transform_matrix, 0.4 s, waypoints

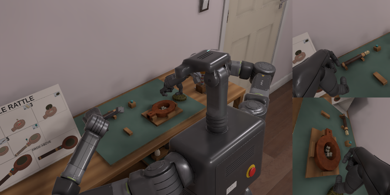R 514 -269 76, 16 -6 -99, 52 85 3, 23, tips 17 21 107, 17 73 108, 6 44 74, -10 40 66, -21 39 59. L 508 144 134, 27 -38 -88, -94 11 -33, 19, tips 17 -23 107, 17 -71 107, 6 -44 74, -10 -40 66, -21 -39 60. Base. Camera -379 615 950, 64 -51 -57, -65 -76 -3
right matrix: -0.838 0.523 0.159 0.514 0.520 0.852 -0.062 -0.269 -0.168 0.031 -0.985 0.076; gripper: 0.023; thumb: 0.017 0.021 0.107; index: 0.017 0.073 0.108; middle: 0.006 0.044 0.074; ring: -0.010 0.040 0.066; little: -0.021 0.039 0.059
left matrix: -0.223 -0.938 0.266 0.508 -0.917 0.109 -0.384 0.144 0.331 -0.329 -0.884 0.134; gripper: 0.019; thumb: 0.017 -0.023 0.107; index: 0.017 -0.071 0.107; middle: 0.006 -0.044 0.074; ring: -0.010 -0.040 0.066; little: -0.021 -0.039 0.060
base: 0.000 0.000 0.000

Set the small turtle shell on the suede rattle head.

right matrix: -0.627 0.779 0.004 0.528 0.779 0.627 0.006 -0.347 0.003 0.007 -1.000 0.066; thumb: 0.017 0.020 0.107; middle: 0.006 0.043 0.074
left matrix: -0.223 -0.938 0.266 0.508 -0.917 0.109 -0.384 0.144 0.331 -0.330 -0.884 0.134; thumb: 0.016 -0.023 0.107; middle: 0.006 -0.043 0.074; ring: -0.010 -0.041 0.065
